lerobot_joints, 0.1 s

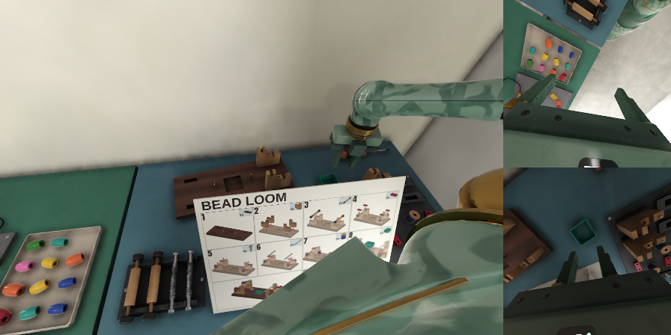R joints 64 89 -84 110 105 -81 83, 328 -478 128, -1 0 -100, -60 -80 1, 36. L joints 98 71 -84 126 144 -125 0, 342 310 310, -7 0 -100, -99 16 7, 110. Torso joints 426. Base. Head -31 50. Camera 105 -39 612, 55 -32 -77, -51 -86 0
{"right_j1.pos": 63.9, "right_j2.pos": 89.2, "right_j3.pos": -83.7, "right_j4.pos": 110.0, "right_j5.pos": 104.6, "right_j6.pos": -81.4, "right_j7.pos": 82.6, "right_grip.pos": 33, "left_j1.pos": 98.3, "left_j2.pos": 71.1, "left_j3.pos": -83.6, "left_j4.pos": 125.9, "left_j5.pos": 144.5, "left_j6.pos": -124.7, "left_j7.pos": 0.5, "left_grip.pos": 100, "t1.pos": 425.9, "forward.pos": 0.0, "left.pos": 0.0, "turn_left.pos": 0.0, "pan.pos": -30.7, "tilt.pos": 50.5}

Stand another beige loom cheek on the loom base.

{"right_j1.pos": 61.6, "right_j2.pos": 95.6, "right_j3.pos": -83.7, "right_j4.pos": 110.9, "right_j5.pos": 105.1, "right_j6.pos": -77.1, "right_j7.pos": 103.1, "right_grip.pos": 33, "left_j1.pos": 98.3, "left_j2.pos": 71.1, "left_j3.pos": -83.6, "left_j4.pos": 125.9, "left_j5.pos": 144.5, "left_j6.pos": -124.7, "left_j7.pos": 0.5, "left_grip.pos": 100, "t1.pos": 425.9, "forward.pos": 0.0, "left.pos": 0.0, "turn_left.pos": 0.0, "pan.pos": -30.8, "tilt.pos": 50.4}
